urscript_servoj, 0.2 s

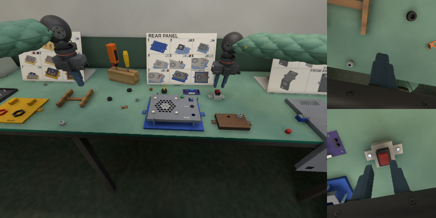R joints 106 49 -106 102 -81 83 -129, 789 -256 79, -1 0 -100, 0 -100 0, 29. L joints 111 70 -102 117 100 -93 47, 659 402 149, 0 0 -100, 0 -100 0, 0. Torso joints 482. Base. Head 3 41. Camera 145 5 468, 75 4 -66, 5 -100 0
servoj([1.8420, 0.8468, -1.8541, 1.7819, -1.4123, 1.4539, -2.2440]) # right
rq_move(188) # right
servoj([1.9445, 1.2152, -1.7862, 2.0341, 1.7407, -1.6281, 0.8143]) # left
rq_move(255) # left
set_torso([0.482])
set_base([0.000, 0.000, 0.0000])
set_head([0.0524, 0.7163])

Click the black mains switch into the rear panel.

servoj([1.8311, 0.8527, -1.8570, 1.7818, -1.4287, 1.4406, -2.2571]) # right
set_base([0.000, 0.000, -0.0003])
set_head([0.0544, 0.7161])
